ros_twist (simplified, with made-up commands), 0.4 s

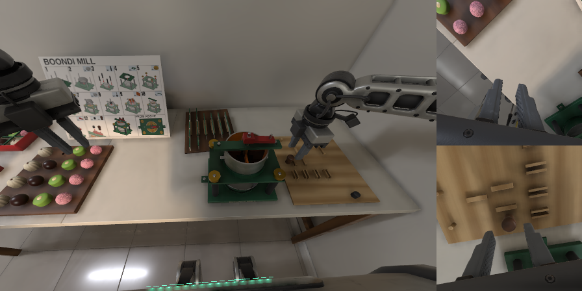R 402 -274 928, 0 0 -100, -100 -2 0, 40. L 341 290 1061, 1 0 -100, 57 -82 0, 20. Base. Camera 118 -5 1294, 66 -4 -75, -6 -100 0

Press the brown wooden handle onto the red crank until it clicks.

right_twist: {linear: {x: 0.003, y: 0.000, z: -0.041}, angular: {x: 0.00, y: 0.00, z: 0.00}}
right_gripper: {position: 0.040}
left_twist: {linear: {x: 0.000, y: 0.000, z: 0.000}, angular: {x: 0.00, y: 0.00, z: 0.00}}
left_gripper: {position: 0.020}
cmd_vel: {linear: {x: 0.000, y: 0.000}, angular: {z: 0.000}}
